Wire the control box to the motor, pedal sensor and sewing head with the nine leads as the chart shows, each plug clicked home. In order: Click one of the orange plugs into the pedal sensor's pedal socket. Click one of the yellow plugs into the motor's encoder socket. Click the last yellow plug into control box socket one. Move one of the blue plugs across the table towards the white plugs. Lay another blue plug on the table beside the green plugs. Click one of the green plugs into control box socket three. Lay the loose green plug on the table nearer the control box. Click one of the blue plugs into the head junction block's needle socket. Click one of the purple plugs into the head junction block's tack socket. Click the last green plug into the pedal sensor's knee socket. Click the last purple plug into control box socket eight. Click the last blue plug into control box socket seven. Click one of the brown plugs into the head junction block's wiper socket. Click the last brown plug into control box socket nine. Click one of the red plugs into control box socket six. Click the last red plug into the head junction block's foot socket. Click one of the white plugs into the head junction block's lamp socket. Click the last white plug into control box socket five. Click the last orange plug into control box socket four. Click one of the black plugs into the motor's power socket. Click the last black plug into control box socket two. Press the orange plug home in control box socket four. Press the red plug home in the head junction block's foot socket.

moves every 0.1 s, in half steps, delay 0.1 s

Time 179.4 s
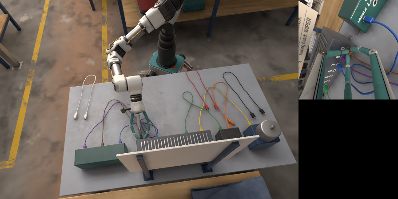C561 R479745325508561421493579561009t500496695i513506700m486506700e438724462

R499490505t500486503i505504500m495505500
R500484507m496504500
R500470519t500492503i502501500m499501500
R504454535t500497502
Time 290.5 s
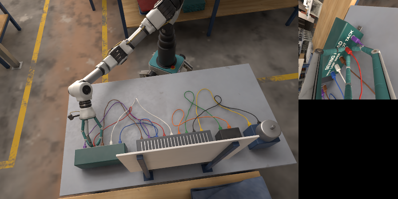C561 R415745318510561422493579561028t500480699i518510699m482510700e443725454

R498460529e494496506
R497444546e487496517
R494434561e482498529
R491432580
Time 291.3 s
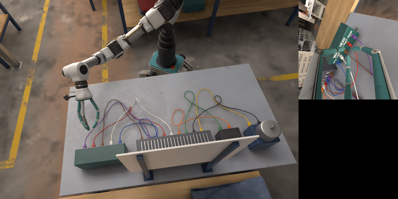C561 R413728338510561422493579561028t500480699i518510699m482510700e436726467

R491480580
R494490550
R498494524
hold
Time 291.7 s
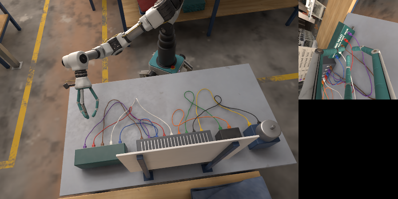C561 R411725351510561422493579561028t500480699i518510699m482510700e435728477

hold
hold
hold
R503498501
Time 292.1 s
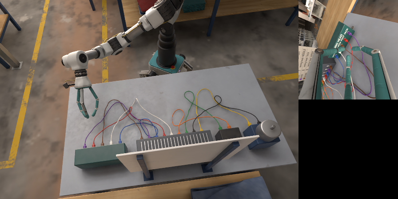C561 R411725351510561422493579561028t500480699i518510699m482510700e434728478

hold
hold
hold
hold
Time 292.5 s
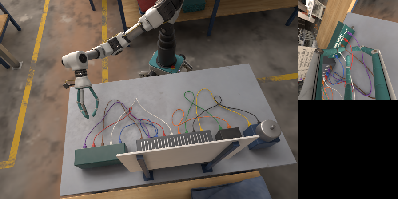C561 R411725351510561422493579561028t500480699i518510699m482510700e434728478

done
